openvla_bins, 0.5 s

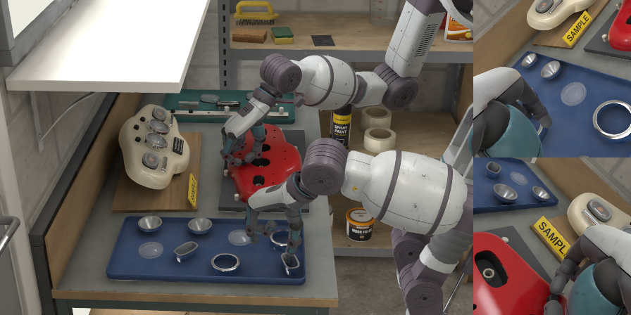R 14 15 1801, -2 88 47, -90 20 -40, 2, tips 24 41 134, 27 72 136, 9 55 81. L 74 177 1467, 1 88 47, 88 22 -43, 41, tips 22 -16 153, 21 -100 155, 8 -54 93. Base. Camera 925, -1 -88 -48

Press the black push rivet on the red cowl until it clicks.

128 128 128 128 128 128 13 128 126 128 127 132 128 128 128 133 128 128 128 128 128 128 89 128 128 128 128 128 128 128 128 128 128 128 128
